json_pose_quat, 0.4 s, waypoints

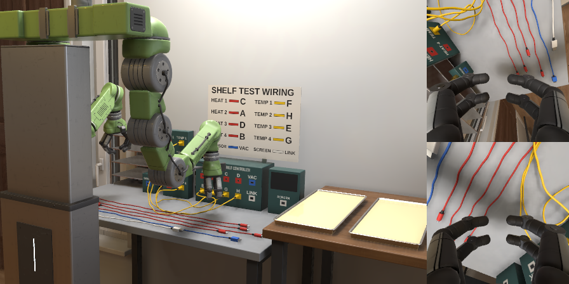R 488 -198 881, 3 -4 -100, 80 59 0, 27, tips 18 -21 130, 18 21 131, -18 22 131, -18 -21 131. L 489 259 1016, 19 6 -98, -87 48 -14, 27, tips 18 22 130, 18 -21 131, -18 -22 131, -18 22 131. Base. Camera -1042 -1033 1351, 87 47 -14, 48 -88 1
{"right": {"position": [0.488, -0.198, 0.881], "rotation": [0.023, 0.450, 0.893, -0.013], "gripper": 0.027, "thumb": [0.018, -0.021, 0.130], "index": [0.018, 0.021, 0.131], "middle": [-0.018, 0.022, 0.131], "ring": [-0.018, -0.021, 0.131]}, "left": {"position": [0.489, 0.259, 1.016], "rotation": [0.100, -0.510, 0.854, -0.023], "gripper": 0.027, "thumb": [0.018, 0.022, 0.130], "index": [0.018, -0.021, 0.131], "middle": [-0.018, -0.022, 0.131], "ring": [-0.018, 0.022, 0.131]}, "base": [0.000, 0.000, 0.000]}

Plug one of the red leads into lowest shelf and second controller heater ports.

{"right": {"position": [0.475, -0.245, 0.848], "rotation": [0.003, 0.660, 0.751, -0.006], "gripper": 0.028, "thumb": [0.019, -0.021, 0.131], "index": [0.018, 0.022, 0.131], "middle": [-0.018, 0.021, 0.131]}, "left": {"position": [0.479, 0.292, 0.868], "rotation": [0.022, -0.666, 0.746, 0.001], "thumb": [0.018, 0.021, 0.131], "middle": [-0.018, -0.021, 0.131], "ring": [-0.018, 0.021, 0.131]}}
